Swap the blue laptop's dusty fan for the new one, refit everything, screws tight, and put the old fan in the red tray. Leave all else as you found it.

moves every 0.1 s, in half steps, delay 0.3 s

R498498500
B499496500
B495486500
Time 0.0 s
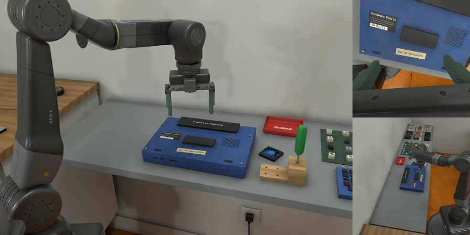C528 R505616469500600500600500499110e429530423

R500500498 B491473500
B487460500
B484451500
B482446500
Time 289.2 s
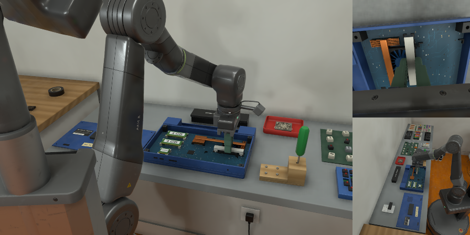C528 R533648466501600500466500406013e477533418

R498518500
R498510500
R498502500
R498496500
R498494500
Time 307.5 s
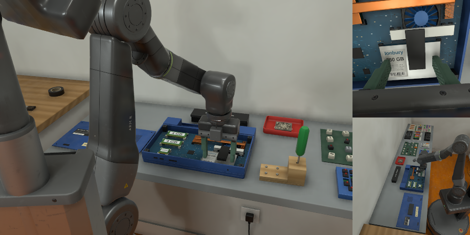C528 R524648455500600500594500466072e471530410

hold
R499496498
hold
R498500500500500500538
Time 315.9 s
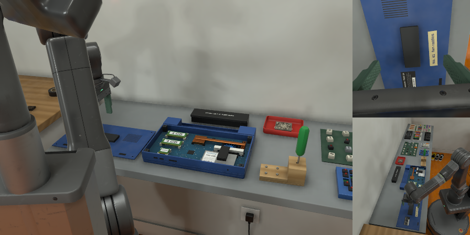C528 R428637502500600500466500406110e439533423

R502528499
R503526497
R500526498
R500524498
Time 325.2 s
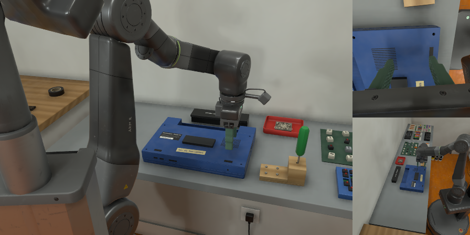C528 R536635454499600500471500404060e470529407

R553508457
R534506471
R515502487
hold
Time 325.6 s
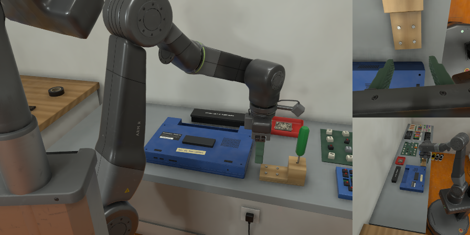C528 R553638441500600500474500403060e480531407

hold
hold
R498512500500500500460
R498528500500500500460
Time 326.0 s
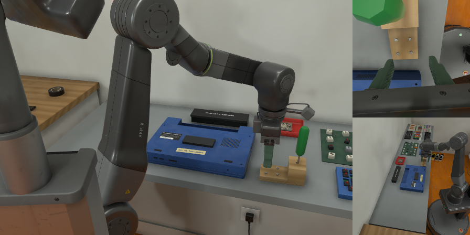C528 R556638439500600500474500403060e483532407

R498542500500500500460
R498550500
R498542500
R498528500500500500476
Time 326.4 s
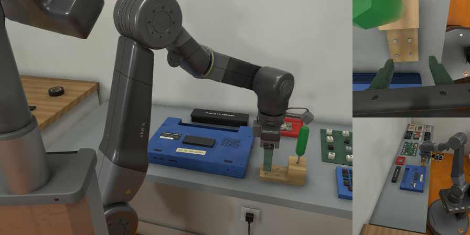C528 R556643439500600500474500403060e484533408

R498514500
hold
hold
hold
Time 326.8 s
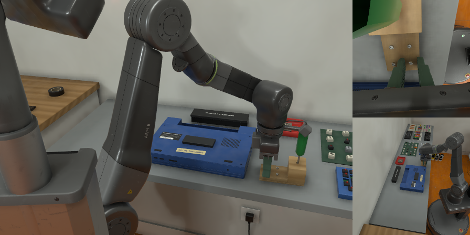C528 R556651439500600500474500403020e489535411

hold
hold
R498502500500500500490
hold
hold
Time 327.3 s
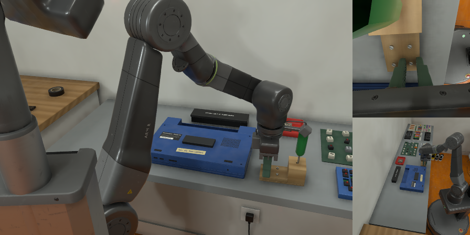C528 R556651439500600500474500403017e489535411

hold
R498494500500500500497
R498482500
R496462501
R493442504500500500507
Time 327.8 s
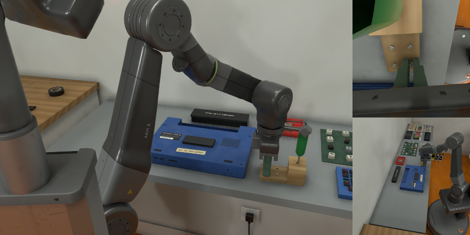C528 R556651439500600500474500403006e489535411

R475442521
R448460545
R430478562
R425488567
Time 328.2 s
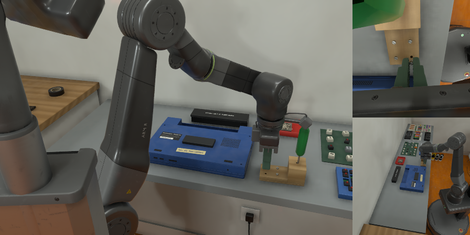C528 R556643439500600500474500403006e485533409

R425490567
R425492567
R425492567
R424492569
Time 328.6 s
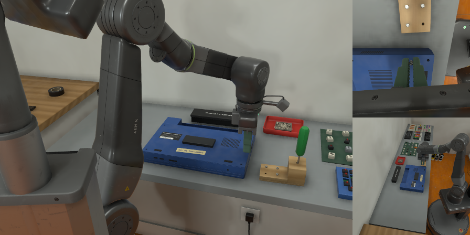C528 R542637451500600500474500403006e475530409

R424492569
R425490567
R425490567
R427492567
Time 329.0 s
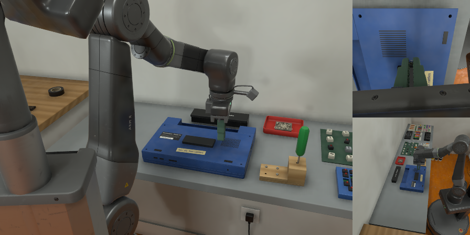C528 R525636466500600500474500403006e469530410

R427494567
R425492567
R425490567
R427492567
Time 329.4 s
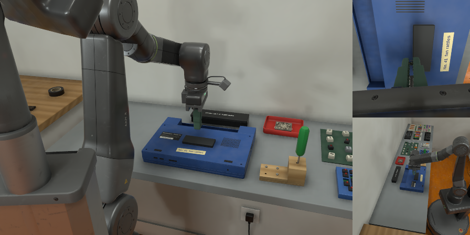C528 R508634481500600500474500403006e464530414

R432502562
R443520552
R461532534
R482534514
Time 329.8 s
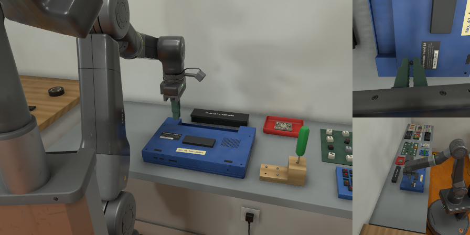C528 R492632496500600500474500403006e460531420

R496524501
R500510498
hold
hold
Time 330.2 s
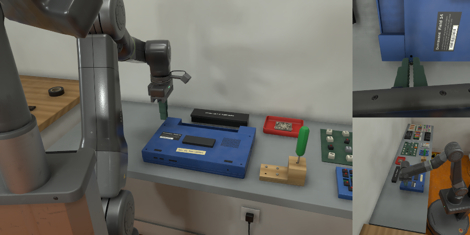C528 R483638504500600500474500403006e457534428

hold
hold
hold
R501498496
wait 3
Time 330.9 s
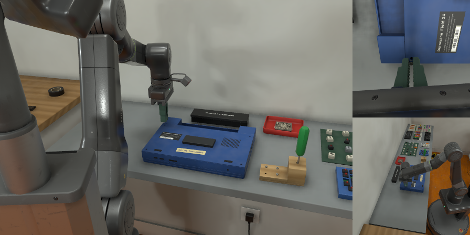C528 R483640504500600500474500403006e458534428

R499506498
R498514500
R498514500
R499510498
hold
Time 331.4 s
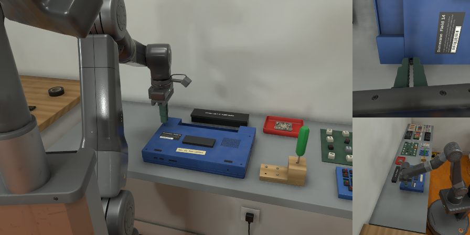C528 R483641504500600500474500403006e458534428

hold
hold
R500502500
R500504500
hold
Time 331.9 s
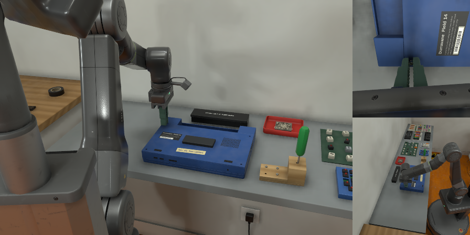C528 R483643504500600500474500403006e458535430

R500500498
hold
hold
R500500498500500498511
hold
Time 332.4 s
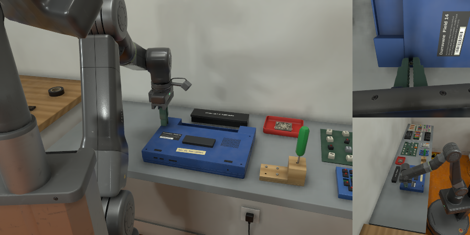C528 R483644504500600500474500403006e458535430

hold
hold
R499498498
hold
hold
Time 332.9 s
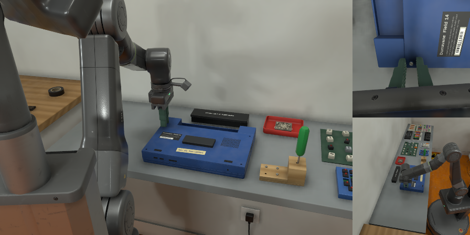C528 R483644504500600500474500403017e458535430

hold
R500496498
R500480498
R503464495
R524458477
R549464458
R569480444
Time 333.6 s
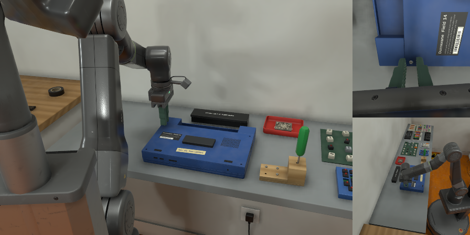C528 R483641504500600500474500403017e458535429

R579496436
R581502433500502500500
R582504431
R582504431
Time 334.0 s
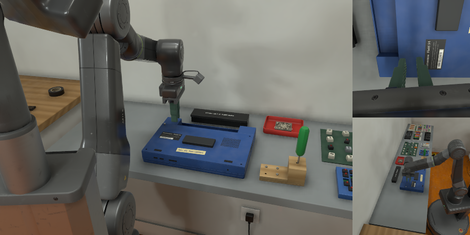C528 R495635495500600500474500403017e460532422

R583504433
R583504433
R581504433498502500500
R581504433
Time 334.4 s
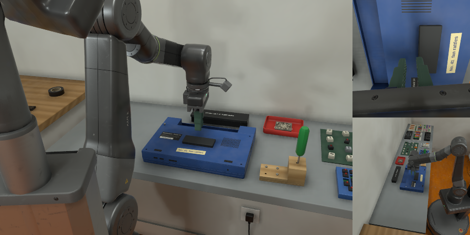C528 R514636480500600501474501404017e466531416

R581504435
R581504435
R581504433500502498500
R581506433
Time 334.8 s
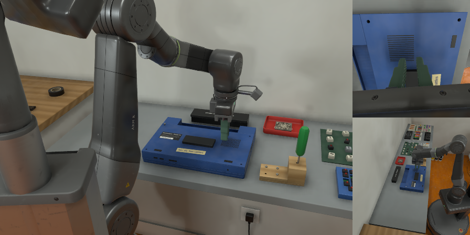C528 R533637465499600500473500404017e472531413

R577510436
R556534454
R534558471
R515558487
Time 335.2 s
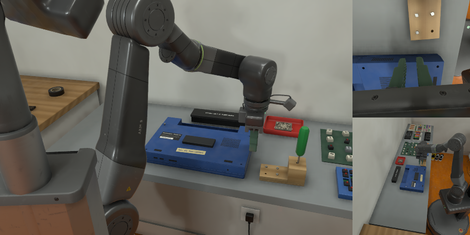C528 R551639451500600501472501404017e481532412

R503542497
R498520500
hold
hold
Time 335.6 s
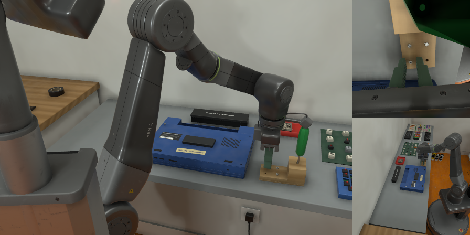C528 R559649446500600500472500404017e490536414

R498502500500502500490
hold
R496502499500500500500
hold
hold
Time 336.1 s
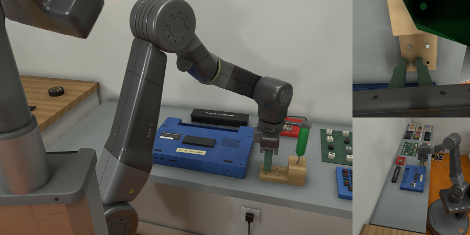C528 R559651446500600500471500404017e491537415

R498502501500500500497
R498494501
R498480501
R494460501500500500507
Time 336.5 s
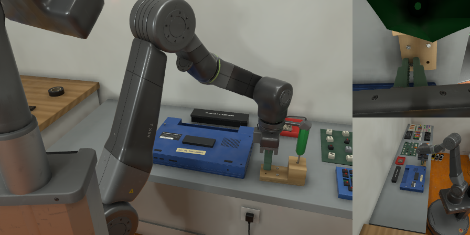C528 R559651445500600500471500404006e491537415

R487438501
R463440508
R428462518
R404480525
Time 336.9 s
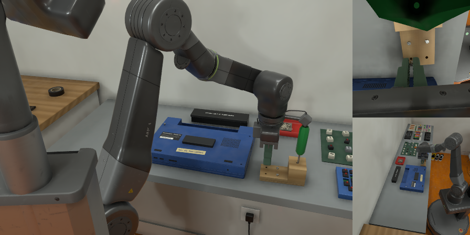C528 R558645446500600500471500404006e489536413

R398486525
R398490525
R399492526
R398492525
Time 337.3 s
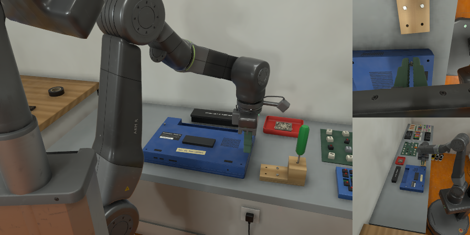C528 R541637450500600500472500404006e476531408

R398490523
R398490523
R398490525
R399490526
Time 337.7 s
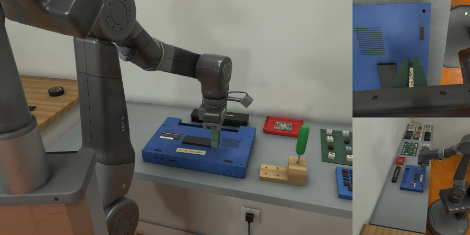C528 R519636455501600500471500404006e464527402

R399492526
R397492527
R399490528
R406500525
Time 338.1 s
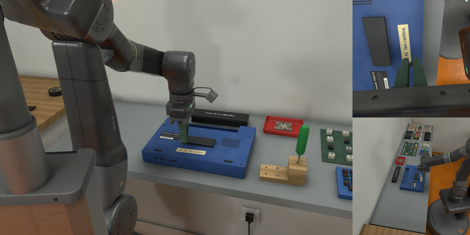C528 R497633460501600500471500404006e456526394

R417518522
R443532515
R476536507
R495528503
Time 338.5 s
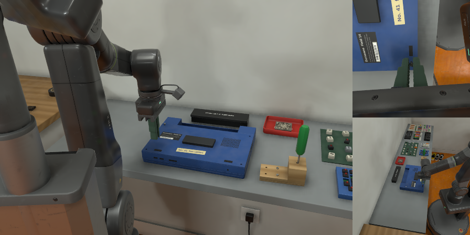C528 R475633465501600500472500404006e453526390

R500512502
hold
hold
hold
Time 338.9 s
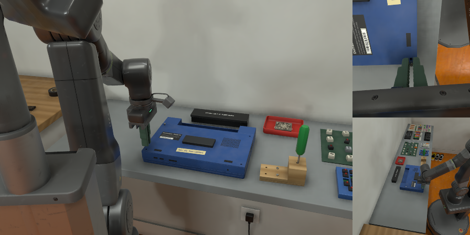C528 R470639467500600500472500404006e453526394

hold
R500500500
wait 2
R500508500
R500514502
R500514502
R500510500
R500506498
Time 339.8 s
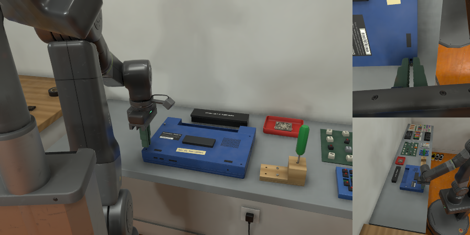C528 R470640467500600500472500404006e453526395

hold
hold
hold
R500502500
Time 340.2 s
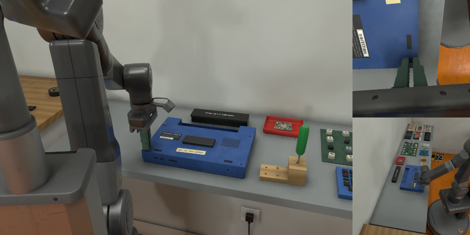C528 R470643467500600500472500404006e453526397

R500504500
R500504500
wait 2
R500502500500500500511
hold
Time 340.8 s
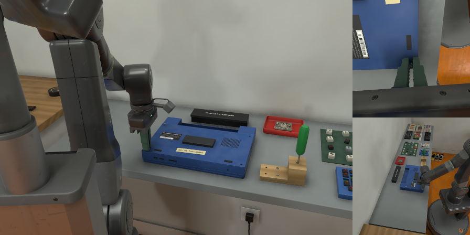C528 R470644467500600500472500404006e453526398

hold
hold
hold
hold
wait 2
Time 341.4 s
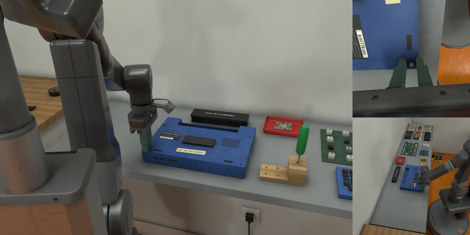C528 R470644467500600500472500404017e453526398

hold
R500496500
R500480500
R505464497
R533460489499500496500
R566464483497502493500
R589480478498502491500
R603498473496500489500
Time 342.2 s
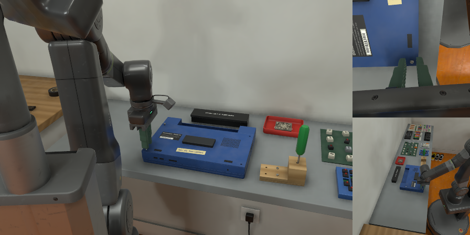C528 R470640467500600500472500404017e453526395

R607506472496502489500
R607506472496502489500
R608504470496502489500
R607504472496502489500
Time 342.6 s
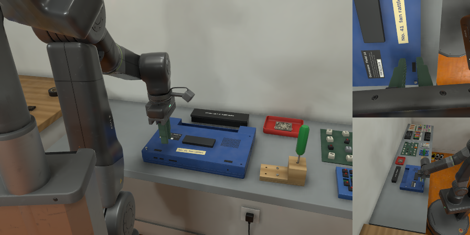C528 R486635463505600499471500404017e454526393

R607506472496500489500
R607506472494500488500
R607504472495502486500
R607504472497502487500
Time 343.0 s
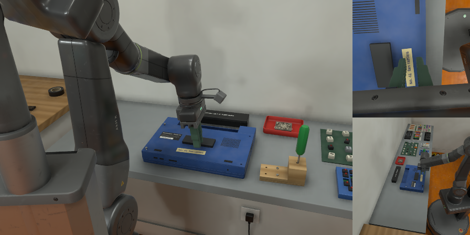C528 R510636457512599496469500405017e458526398

R605504471496502489500
R605506471496502489500
R607506472497500487500
R603510473496500489500
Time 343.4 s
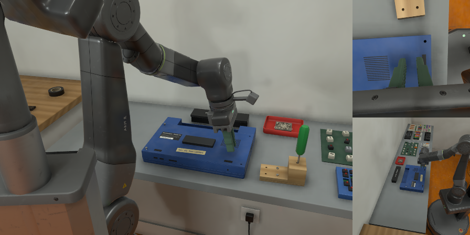C528 R536637451521598493468500405017e467528405

R579534479496502491500
R550556487
R524556495499500496500
R505542497
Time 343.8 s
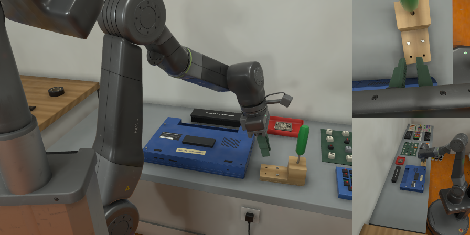C528 R560639445528596491467500406017e479532410

R496522499
R498506500
hold
hold
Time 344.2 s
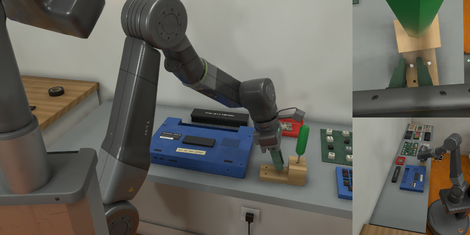C528 R567650443530595489466500406017e487536416

R498504500500500500490
hold
hold
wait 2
R498504500500500500497
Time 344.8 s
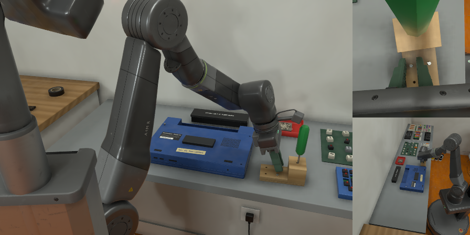C528 R567650443531594489466500406017e487536416

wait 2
R498498500500500500507
R498486500
R498466501
R497446503
